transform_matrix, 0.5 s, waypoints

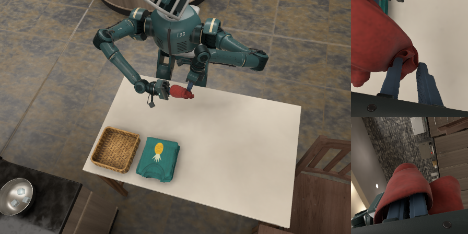R 472 164 323, 1 100 7, -3 7 -100, 4. L 415 184 287, 33 -22 -92, -94 6 -35, 22. Base. Camera 1118 411 1407, -42 -20 -88, -28 96 -8
right matrix: 1.000 -0.026 0.011 0.472 -0.009 0.074 0.997 0.164 -0.027 -0.997 0.074 0.323; gripper: 0.004
left matrix: -0.132 -0.936 0.326 0.415 -0.973 0.059 -0.224 0.184 0.190 -0.346 -0.919 0.287; gripper: 0.022
base: 0.000 0.000 0.000

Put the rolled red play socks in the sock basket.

right matrix: 1.000 -0.029 0.010 0.471 -0.007 0.072 0.997 0.164 -0.029 -0.997 0.072 0.322; gripper: 0.002
left matrix: -0.130 -0.937 0.323 0.407 -0.973 0.058 -0.223 0.184 0.190 -0.344 -0.920 0.294; gripper: 0.030
